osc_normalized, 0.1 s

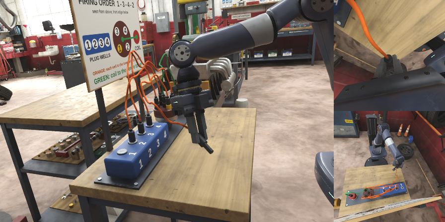R 536 132 932, -15 23 -96, -63 -77 -8, 20. Camera 488 740 1221, 20 -93 -32, -98 -17 -10

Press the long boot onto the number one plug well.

[0.104, 0.000, 0.029, -0.088, -0.119, 0.038, 0.99]
